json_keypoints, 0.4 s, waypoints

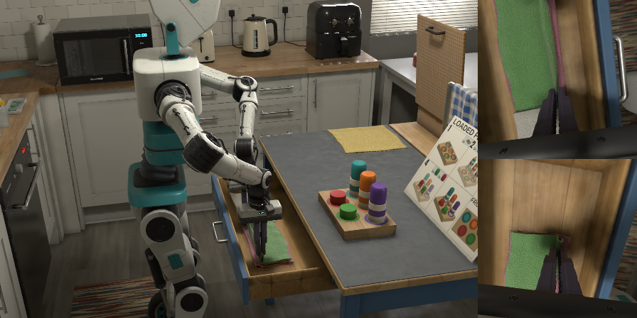R 281 -375 760, 0 0 -100, -100 -2 0, 5. L 277 -179 760, 0 -17 -99, -100 -2 0, 5. Base. Camera 3 -1851 1776, 13 90 -42, 99 -16 -3
{"right": {"points": [280.9, -374.8, 880.0, 293.8, -374.6, 760.1, 268.6, -375.1, 760.0]}, "left": {"points": [277.1, -158.5, 878.4, 264.8, -179.3, 760.1, 290.0, -178.8, 760.1]}, "base": [0.0, 0.0, 0.000]}

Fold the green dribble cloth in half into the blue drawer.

{"right": {"points": [272.1, -375.3, 870.3, 286.1, -374.8, 750.4, 260.0, -375.3, 750.2]}, "left": {"points": [268.5, -157.5, 868.5, 255.9, -179.6, 750.5, 282.1, -179.0, 750.6]}}
